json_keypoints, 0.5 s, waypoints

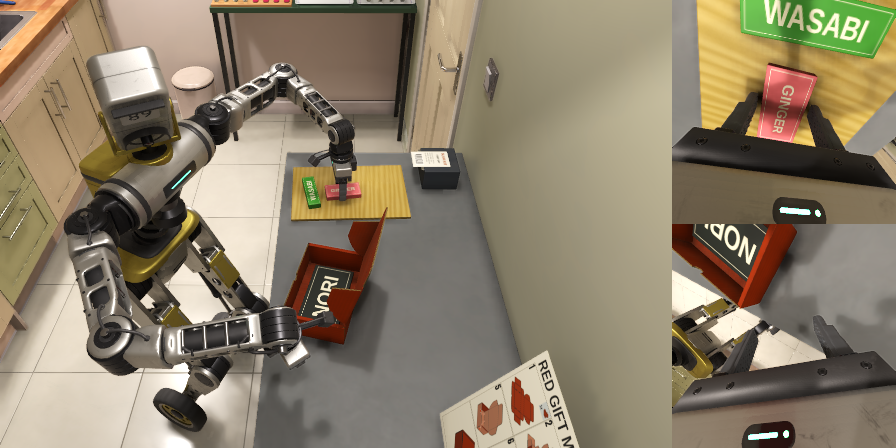R 503 -209 127, -18 35 -92, 82 -47 -34, 76. L 356 384 29, 0 0 -100, -54 84 0, 69. Base. Camera 824 -672 1053, -29 64 -71, 91 42 0
{"right": {"points": [524.0, -250.9, 237.0, 463.7, -186.1, 142.8, 542.1, -231.4, 110.5]}, "left": {"points": [356.4, 383.8, 149.5, 332.4, 421.3, 29.6, 380.4, 346.9, 29.4]}, "base": [0.0, 0.0, 0.000]}

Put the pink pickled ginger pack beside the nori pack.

{"right": {"points": [523.9, -251.2, 236.8, 463.6, -186.3, 142.6, 542.1, -231.6, 110.3]}, "left": {"points": [356.0, 384.1, 146.1, 333.5, 419.8, 26.1, 379.0, 349.2, 26.0]}}
